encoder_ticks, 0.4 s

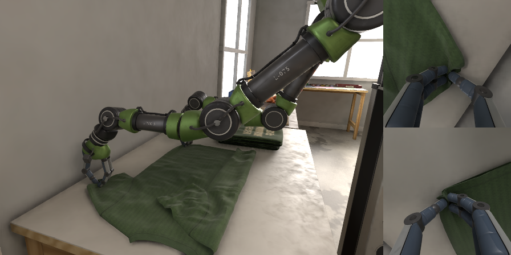R joints -1 18 86 -12 -65 -161, 642 -237 18, 0 0 -100, -96 29 0, 1, tips 0 -9 146, 12 9 146, -12 10 146. L joints 0 40 51 -12 -51 -161, 761 243 18, 0 0 -100, 97 26 0, 2, tips 0 11 145, 12 -8 147, -12 -8 147. Torso joints 602. Base. Camera 204 848 431, 34 -90 -27, -94 -35 2
2042,2250,3024,1907,1305,213,1,0,-9,146,12,9,146,-12,10,146,2052,2498,2625,1910,1463,217,2,0,11,145,12,-8,147,-12,-8,147,602,0,0,2048

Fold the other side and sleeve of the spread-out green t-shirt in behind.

2042,2250,3019,1907,1307,214,0,0,-7,146,12,1,146,-12,2,146,2052,2499,2616,1910,1466,219,0,0,6,145,12,-2,147,-12,-2,147,602,0,0,2048
